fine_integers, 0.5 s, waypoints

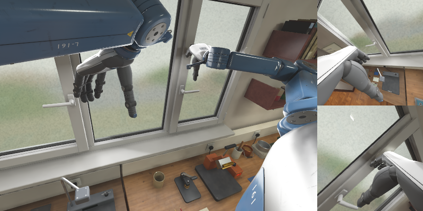R 555 -643 1743, 31 -59 -75, 59 -50 64, 136, tips 21 -16 175, 29 141 179, 6 149 178, -18 150 173, -40 147 146. L 596 -67 1732, 0 0 -100, -100 0 0, 136, tips 21 15 175, 30 -148 177, 6 -149 178, -18 -150 173, -40 -147 146. Camera 275 216 1984, 41 -75 -52, -84 -53 9
55511,-64274,174278,22359,9149,875,13630,2128,-1575,17519,2892,14146,17879,618,14940,17761,-1778,14978,17267,-3989,14707,14584,59602,-6725,173180,-22222,22203,4,13630,2130,1544,17529,2995,-14845,17698,563,-14899,17792,-1782,-14988,17262,-3991,-14701,14587

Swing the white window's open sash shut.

55959,-64826,173224,22068,8743,1243,13630,2119,-1547,17527,3083,15636,17343,623,14924,17763,-1782,14967,17270,-3990,14700,14588,60454,-6826,172804,-21887,22432,-225,13630,2130,1544,17529,2995,-14845,17698,563,-14899,17792,-1782,-14988,17262,-3991,-14702,14587
